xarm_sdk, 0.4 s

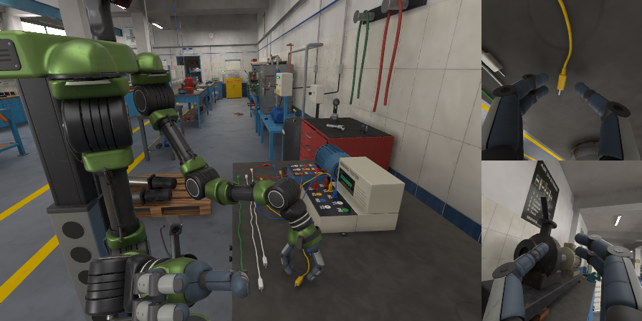R 339 -611 1340, 43 -69 58, -90 -35 26, 40, tips 0 -29 145, 12 28 147, -12 28 146. L 548 -236 980, -6 -5 -100, 82 -58 -2, 40, tips 0 29 145, 12 -28 147, -12 -28 147. Base. Camera 364 -784 1531, 4 94 -35, 100 -5 -3
right.set_servo_cartesian([338.6, -610.9, 1339.5, 23.7, -50.5, 92.3])
right.set_gripper_position(272)
right.move_thumb(0.0, -29.4, 145.1)
right.move_index(11.5, 28.2, 146.7)
right.move_middle(-11.5, 28.0, 146.3)
left.set_servo_cartesian([547.8, -236.0, 980.0, -178.9, 4.4, 54.8])
left.set_gripper_position(271)
left.move_thumb(0.0, 29.3, 145.5)
left.move_index(11.5, -28.0, 146.9)
left.move_middle(-11.5, -28.0, 146.9)
base.move(0.0, 0.0, 0.0)

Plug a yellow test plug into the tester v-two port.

right.set_gripper_position(273)
right.move_thumb(0.0, -29.3, 145.1)
right.move_index(11.5, 29.0, 146.7)
right.move_middle(-11.5, 27.9, 146.4)
left.set_servo_cartesian([547.0, -237.4, 970.1, -179.2, 4.4, 55.1])
left.set_gripper_position(211)
left.move_thumb(0.0, 24.7, 145.5)
left.move_index(11.5, -22.5, 146.9)
left.move_middle(-11.5, -22.5, 146.9)
base.move(0.0, 0.1, 0.0)
